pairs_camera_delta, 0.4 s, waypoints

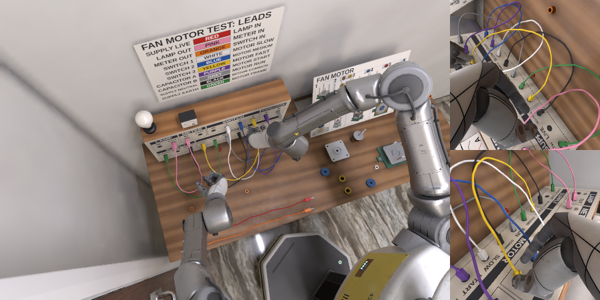R 127 -78 1088, 2 -52 85, -92 33 23, 11, tips 15 31 134, 16 69 135, 7 48 69, -11 45 64. L -82 115 1022, -69 -24 68, -70 44 -56, 8, tips 16 -33 134, 16 -68 135, 7 -47 80, -11 -44 71. Base. Camera 1187, -1 -33 -94

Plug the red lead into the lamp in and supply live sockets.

R: position x=+80 y=+92 z=-22 rotation rx=+3.3 ry=+3.8 rz=+26.5 grip=-1 thumb thumb_x=+0 thumb_y=+1 thumb_z=+0 index index_x=+0 index_y=+0 index_z=+0 middle middle_x=+0 middle_y=-1 middle_z=+11 ring ring_x=+0 ring_y=-2 ring_z=+8 | L: position x=-24 y=+85 z=-8 rotation rx=+6.9 ry=-3.5 rz=-21.9 grip=-1 thumb thumb_x=-1 thumb_y=+0 thumb_z=+0 index index_x=+0 index_y=+0 index_z=+0 middle middle_x=+0 middle_y=+0 middle_z=+0 ring ring_x=+0 ring_y=+0 ring_z=+0 | base forward=+0 left=+0 turn_left=+0.0
